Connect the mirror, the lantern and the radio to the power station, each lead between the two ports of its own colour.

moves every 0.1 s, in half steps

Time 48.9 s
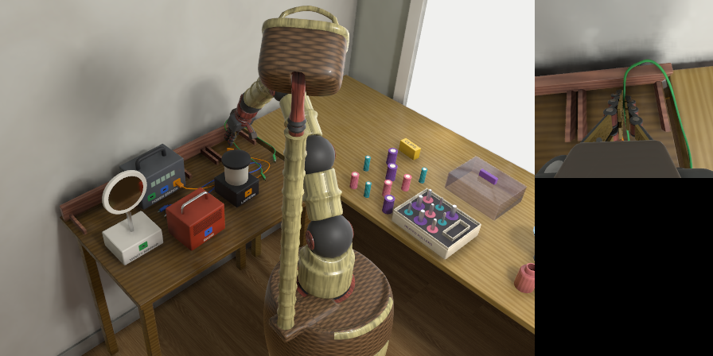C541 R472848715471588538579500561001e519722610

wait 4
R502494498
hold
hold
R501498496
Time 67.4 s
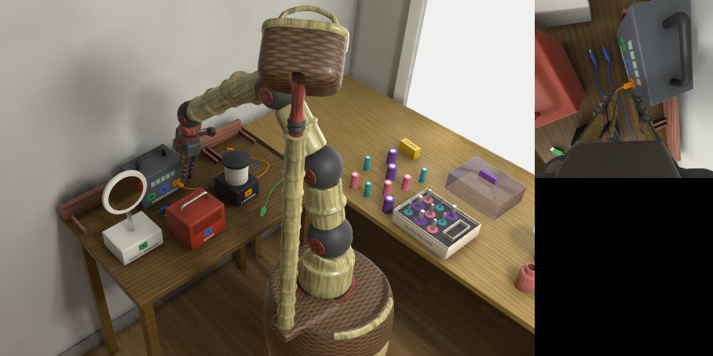C541 R434824636486597520449475583026e509697565

R439570444478474482500
R442572448480472481500
R451574456481470485500
R463568466484470489500
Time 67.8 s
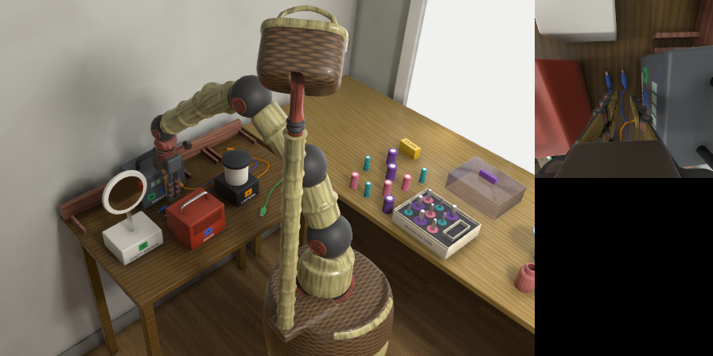C541 R422840626498600505432495573026e492708572

R482540481489482496500
R497512492
hold
R504494499500500502500
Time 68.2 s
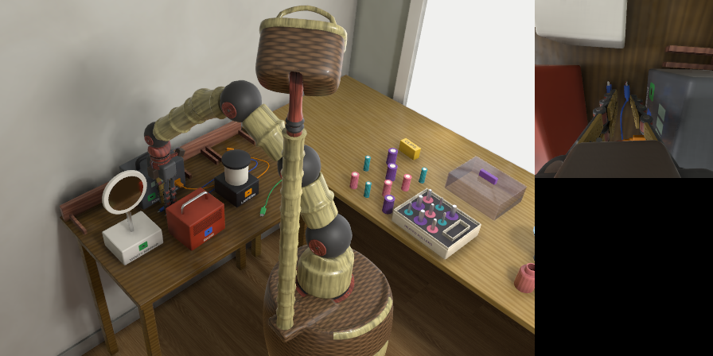C541 R419845623500600500426500567026e488712574

R502498500500498500496
R500506502
R500512502500498500500
R500516502
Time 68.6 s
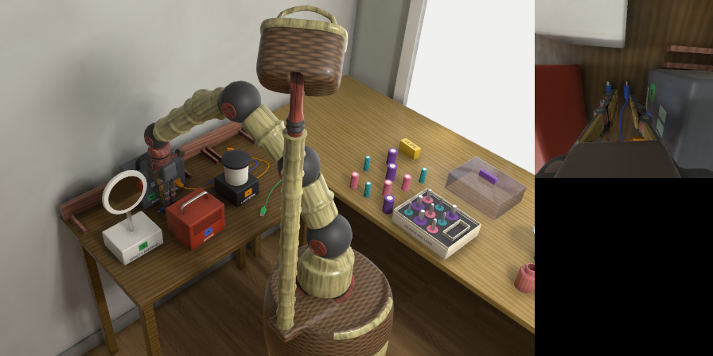C541 R419847624500600500425500566022e487713575

R502520500
R504518497
R504514497
hold
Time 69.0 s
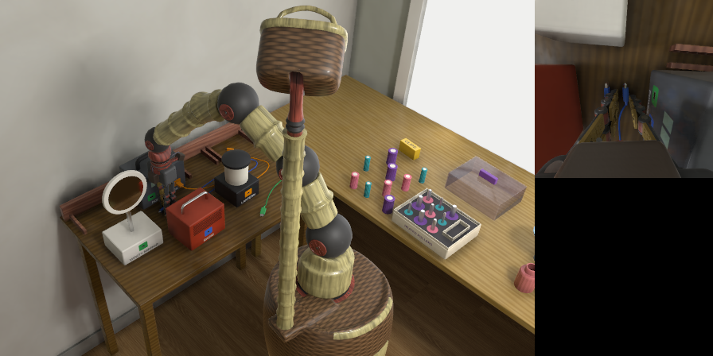C541 R419851624500600500425500566022e486715576

R502500500
hold
R502496500500498500478
hold
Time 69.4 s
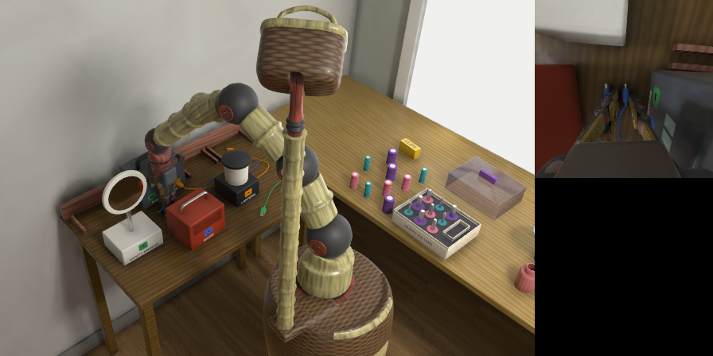C541 R419851624500600500425500566022e486715576

hold
hold
hold
hold
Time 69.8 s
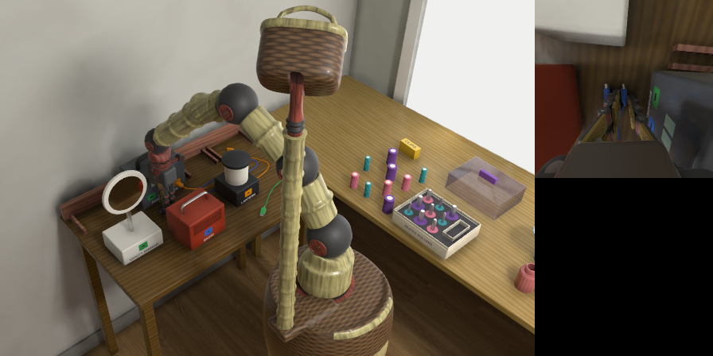C541 R419851624500600500425500566013e485715576

hold
hold
hold
hold
